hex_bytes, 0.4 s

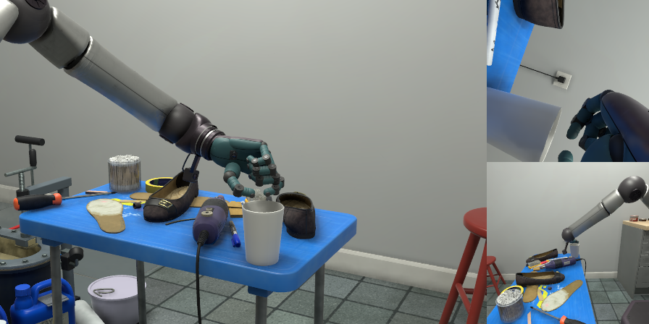R 33 303 1037, 25 43 -87, 96 0 28, 6, tips 18 32 107, 18 62 108, 7 44 75, -10 40 66, -21 39 60. Camera 424, 0 23 97, 100 -1 0

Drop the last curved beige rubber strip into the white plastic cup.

8FD6C453F6F69AB66DEF7800800800800800800800800800800800800800800800
